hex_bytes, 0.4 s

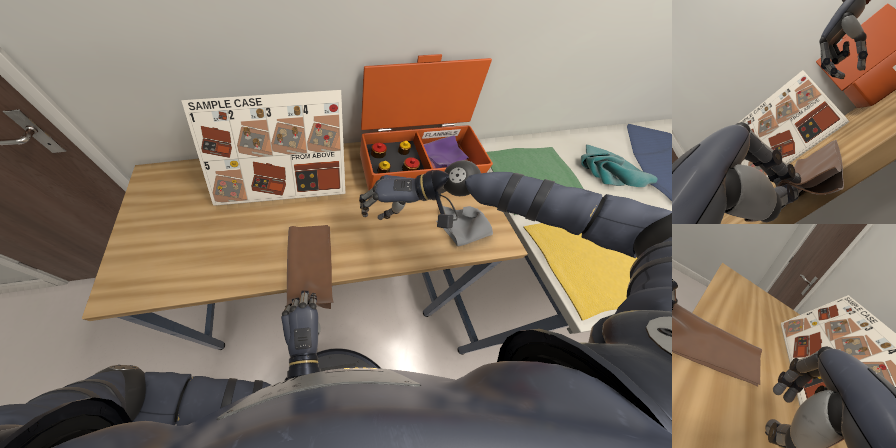R 99 562 383, -30 95 6, -93 -31 20, 26, tips 15 26 124, 24 67 125, 7 67 125, -10 40 66, -21 39 60. L -65 642 186, -8 64 76, 6 77 -64, 0, tips 15 -38 124, 24 -48 125, 6 -49 126, -9 -41 57, -21 -41 52. Base. Head -8 58. Camera 1526, 0 85 53, 100 0 0

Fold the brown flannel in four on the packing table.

800800800800800800BAA8008008008008008008008008008008008008008008008017E56306A68067FEFFF8008008008008008008008008007F57F17F07FC7F47F7800800800800800
